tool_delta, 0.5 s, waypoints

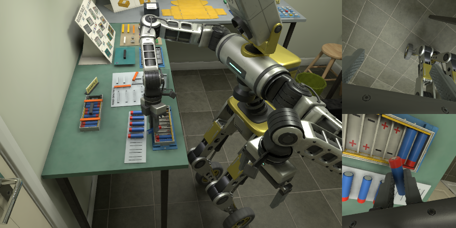R -51 736 708, 2 98 -21, 62 -18 -77, 17. L 238 564 350, 0 100 0, -46 0 89, 110. Base. Camera 1623, 2 68 73, 100 -2 0

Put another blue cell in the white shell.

R542507508495498564483 L500500499500500500500 B500500500
